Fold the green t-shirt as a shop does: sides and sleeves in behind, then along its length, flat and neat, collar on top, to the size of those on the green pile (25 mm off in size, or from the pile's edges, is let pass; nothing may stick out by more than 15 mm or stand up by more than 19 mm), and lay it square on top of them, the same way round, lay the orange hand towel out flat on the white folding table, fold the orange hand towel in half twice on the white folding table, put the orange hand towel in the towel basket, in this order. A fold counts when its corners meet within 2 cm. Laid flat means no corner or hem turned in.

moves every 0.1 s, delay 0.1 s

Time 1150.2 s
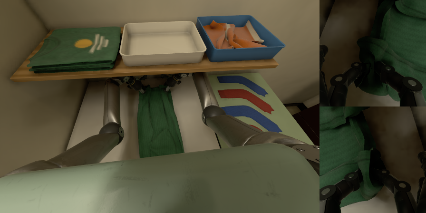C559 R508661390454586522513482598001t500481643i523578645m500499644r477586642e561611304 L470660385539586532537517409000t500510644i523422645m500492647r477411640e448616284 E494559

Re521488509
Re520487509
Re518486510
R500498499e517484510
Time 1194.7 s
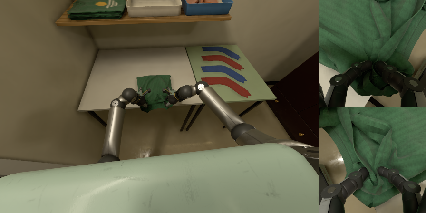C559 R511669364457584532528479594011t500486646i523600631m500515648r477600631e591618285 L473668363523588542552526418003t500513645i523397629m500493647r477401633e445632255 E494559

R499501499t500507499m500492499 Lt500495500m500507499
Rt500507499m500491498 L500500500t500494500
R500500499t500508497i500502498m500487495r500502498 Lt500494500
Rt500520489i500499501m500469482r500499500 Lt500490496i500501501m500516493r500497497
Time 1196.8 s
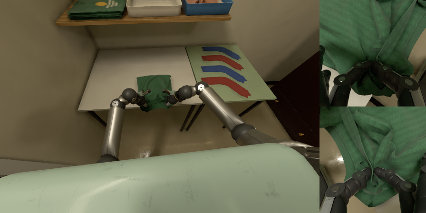C559 R511669364457584533527477593000t500492644i523586642m500509646r477587641e591618285 L472668363523587543550528418000t500506644i523418644m500495648r477421645e445632255 E494559

R499491498507496498500 L500491496506506503500i500501500
R500491497508496498500 L499492495507506503500i500503501
R500493496509496498500 L499494495508506503500
R500494496509495498500 L499495494508506502500i500503501e475501491
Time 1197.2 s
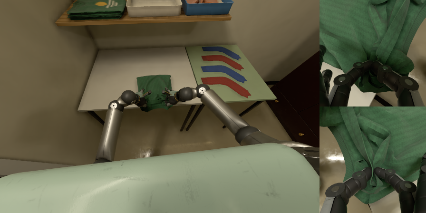C559 R511666363458581541520464591000t500492644i523586642m500509646r477587641e595618281 L472664362523583551540540417000t500506644i523421644m500495648r477423645e436633250 E494559

R501493496509495497500 L499494494508506502500
R501495495508495498500 L499495493508506502500
R501496495508495498500 L499497494508506501500
R502496495507495498500 L500498494507506501500
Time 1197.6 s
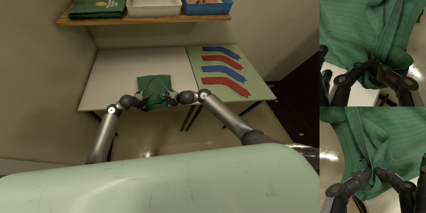C559 R512664362457577547512453587000t500492644i523586642m500509646r477587641e600617277 L472662360525577558532550420000t500506644i523423645m500495648r477423645e426633246 E494559

R502497495507496499500 L500498494506505501500
R501498496505497499500 L500499495505503501500
hold
hold
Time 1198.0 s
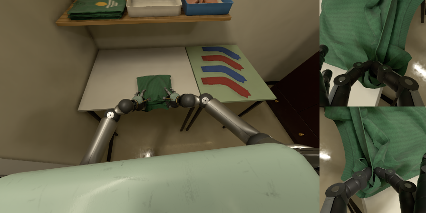C559 R512663361456574551507447584000t500492644i523586642m500509646r477587641e603617274 L473662358527574562527556422000t500506644i523423645m500495648r477423645e422633243 E494559

hold
hold
hold
R501499498504498500500 L499499497503502501500
R502499496507496500500 L499499495506504501500
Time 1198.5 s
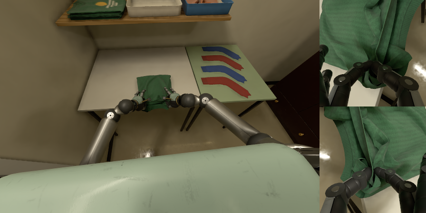C559 R512663361456574551507447584000t500492644i523586642m500509646r477587641e603616274 L472662358527574562527556422000t500506644i523423645m500495648r477423645e421633242 E494559

R502499494509496500500 L499499493508505501500
R502499494510495500500 L500499493510505502500
R502500494510495500500 L500500493510505502500
R502500495511495500500 L499501493510505502500e482495488
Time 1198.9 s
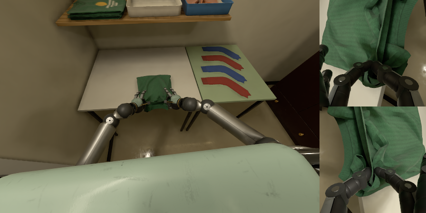C559 R513663359452567557501435576000t500492644i523586642m500509646r477587641e608615268 L473662356530566569519566428000t500506644i523423645m500495648r477423645e413631236 E494559

R502500495512495501500 L499500494511506502500
R502501494513495501500 L500501493512506502500
R503501494513496501500 L500501493512505502500
R502502495513497501500 L500502494512504501500
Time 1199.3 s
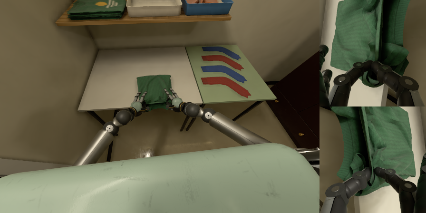C559 R514663357447556564497423564000t500492644i523586642m500509646r477587641e612615261 L473662354534555576512578438000t500505644i523423645m500495648r477423645e407629230 E494559

R502503496512497501500 L499503495512504501500
R502503496511497501500 L500504495511503501500
R502503496510498501500 L500504496509503501500
R501503497509498501500 L500504496508503501500
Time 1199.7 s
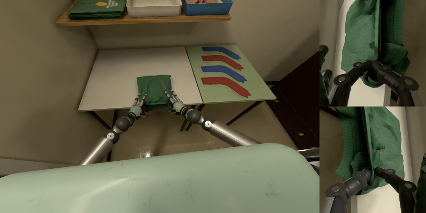C559 R515664356444545570495414551000t500492644i523586642m500509646r477587641e612615257 L472663352537544582507586450000t500505644i523423645m500495648r477423645e406629226 E494559

R500502498506499500500
R500499499 L499500499502500500500
hold
hold
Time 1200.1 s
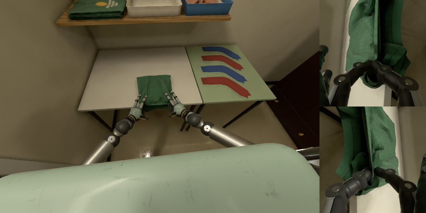C559 R515664356442538572495410543000t500492644i523586642m500509646r477587641e611616255 L472664352538538584505590456000t500505644i523423645m500495648r477423645e406628225 E494559

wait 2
R500501499501500500500 L500501498501500500500
R500503498502500500500 L500503498503500500500
R500505498503500500500 L501505498504500500500
R500506498504500501500 L501506497504501501500
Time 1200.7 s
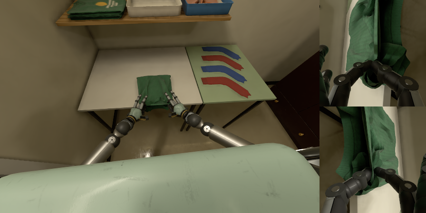C559 R515665356442537573495409542000t500492644i523586642m500509646r477587641e611617254 L472665351538537585505591458000t500505644i523423645m500495648r477423645e406629224 E494559

R500506498504500501500 L500506497504501501500
R500506497504500500500 L499505498504500500500
R500505497504500500500 L500505498503500500500
R500504498503500500500 L501504499503500500500
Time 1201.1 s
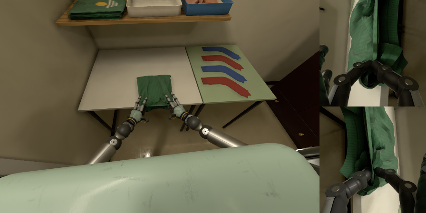C559 R515668355442532575496407537000t500492644i523586642m500509647r477587641e609618253 L473667351539532586504593463000t500505644i523423645m500495648r477423645e407629223 E494559

L500502499
hold
hold
hold
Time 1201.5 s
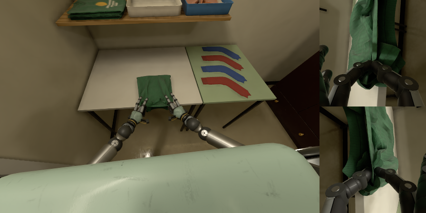C559 R515669355442530576496406535000t500492644i523587642m500509647r477587641e608619252 L473669350539530587504594466000t500505644i523422645m500495648r477422645e408629223 E494559

Rt500529481i500503498m500455466 Lt500472481i500499500m500547460r500499500
Rt500518489i500504497m500468480r500505497 L500499500t500484489i500491496m500533476r500491496
R500499499501499500500t500499498i500511492m500493495r500511492 L500498500t500503498i500483491m500505493r500486492
Rt500488501i500516487m500509500 Lt500514501i500481488m500487498r500480487
R500498500t500486501i500516488m500511500 Lt500516502i500484488m500485499r500482487
Rt500486502m500513501r500505495 Lt500517503m500485500
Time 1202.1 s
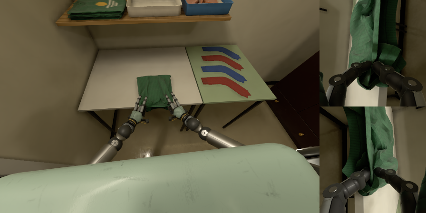C559 R515669355441530575496406534011t500485644i523597634m500514646r477597634e609619252 L473668351539530587504594466009t500514644i523404634m500487646r477404634e408629223 E494559

R500498499t500491501i500506495m500506501r500505496 L500498499t500508502i500493495m500492501
Rt500497500i500502498r500505496 Lt500503501m500498501
Rt500501500m500499500 L499498500t500499500
Lm500502500
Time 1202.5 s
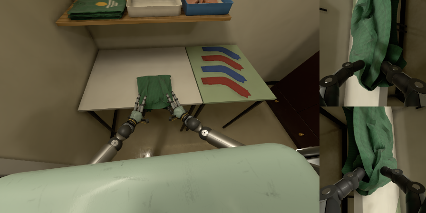C559 R515669355441530575496406534024t500478645i523603629m500520647r477603629e609619252 L473668351539530587504594466025t500522645i523397629m500480647r477398629e408629223 E494559

Rt500501500
Rr500501499
hold
R500498499
hold
Rt500499500m500501500 Lt500501500m500499500
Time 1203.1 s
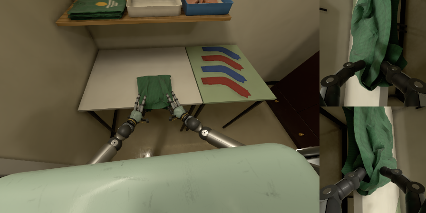C559 R515668355441530575496406534022t500479645i523603629m500519647r477601630e609619252 L473668351539530587504594466023t500521645i523397629m500481647r477398629e408629223 E494559

R500500496t500495500m500505500 L501500496500499500500t500504500m500496500
R501501492t500492500m500508500 L501501491t500508500m500492500
R502501489t500492500m500508500 L501501488t500508500m500492500
R502500489m500505500 L500501488
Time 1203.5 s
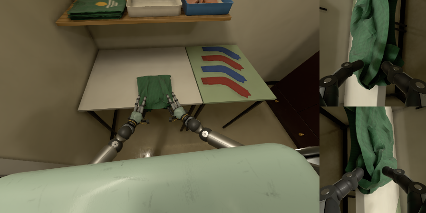C559 R516669352441530575496406534034t500474645i523603629m500526647r477601630e610618250 L473668348538530587505594466034t500527645i523397629m500475647r477398629e408629220 E494559

R502500489500501500500 L500500489
R502500489499501500500 L500500489
R503498490498500500500 L500499489498500500500
R503496491496500500500 L499497489496500500500
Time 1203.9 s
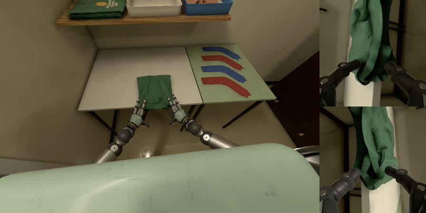C559 R517669348442531575496407535039t500471645i523603629m500528647r477601630e612617248 L473669344538531587505593465040t500530645i523397629m500472647r477398629e407628217 E494559

R504495491495500499500e511491501 L498495490495500500500
R504493492495500499500 L498494491495500500500
R504492493496500499500 L497492492496500499500
R504492494496500500500 L497492492496500499500
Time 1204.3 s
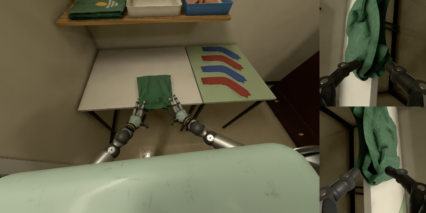C559 R518667345442536573495409541039t500471645i523603629m500528647r477601630e615614248 L472667340538537585505591459040t500530645i523397629m500472647r477398629e405627215 E494559

R504491495496500500500 L497492493496500500500
R504491496497500499500 L497492495497500500500
R502494497498500499500 L497495497498500500500
L499497498
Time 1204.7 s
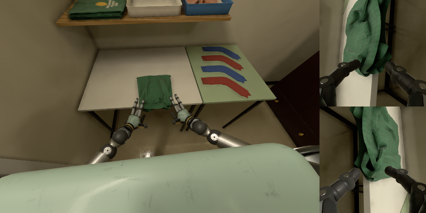C559 R520663343443541571494412546039t500471645i523603629m500528647r477601630e619610248 L471664338538541583505588454040t500530645i523397629m500472647r477398629e402625214 E494559

L500499499
R500499500
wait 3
R501499500
hold
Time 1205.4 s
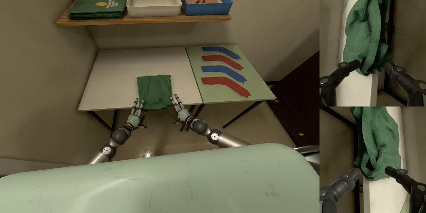C559 R520663343443541571494412547039t500471645i523603629m500528647r477601630e619610248 L471664338538541583505588454040t500530645i523397629m500472647r477398629e402625214 E494559

hold
hold
R500496502497502503500t500503500m500497500
R500493504494505505500t500503499m500495499r500501499
R499492506492507506500t500514496i500496503m500479493r500499501
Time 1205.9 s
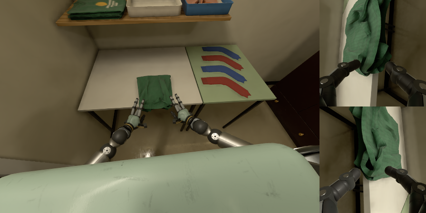C559 R521663344443541571496412548039t500471645i523603629m500527647r477601630e619610248 L471664338538541583505588454040t500530645i523397629m500472647r477398629e402625214 E494559

R499492506492507507500t500502500i500500501m500498500r500501499
R500492506492507507500t500506499i500500501m500492498
R500492506491506506500t500497502i500502498m500508503r500502498
R499492507491507506500m500505502r500503498
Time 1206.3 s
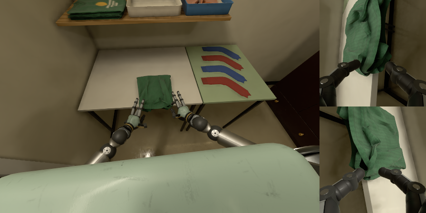C559 R521660347446545571510419558023t500477644i523602630m500518645r477601631e618611249 L471664338538541583505588454040t500530645i523397629m500472647r477398629e402625214 E494559

R500492508491507507500
R499493508490507508500r500502498
R500492509490508508500i500502498
R499493509490508508500
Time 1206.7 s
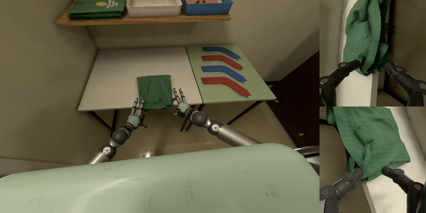C559 R520657351449550570527432568029t500476645i523598633m500522647r477602629e617612253 L471664338538541583505588454040t500530645i523397629m500472647r477398629e402625214 E494559

R499493510490508508500i500502498
R499494510489509508500i500505496
R499494510488509508500
R499495511488509509500e494502515
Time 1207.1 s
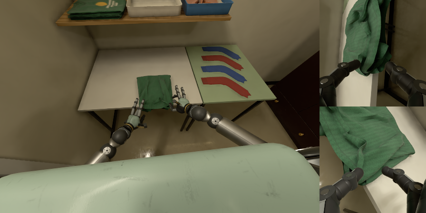C559 R520654355451554568542445573029t500476645i523597634m500523647r477603629e615613255 L471664338538541583505588454040t500530645i523397629m500472647r477398629e402625214 E494559

R499496512489509509500
R499498512489511507500i500502498
R498498511489512505500
R498498511490513504500
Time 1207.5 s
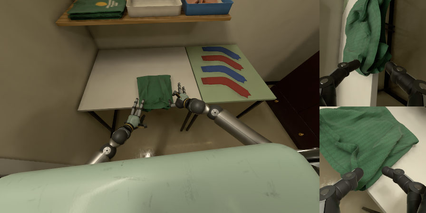C559 R520653361455561565560467573029t500476645i523601630m500523647r477603629e609616262 L471664338538541583505588454040t500530645i523397629m500472647r477398629e402625213 E494559

R498499512491513503500i500502498
R497499512491513502500i500503497
R497498512491513502500
R498499512491513502500
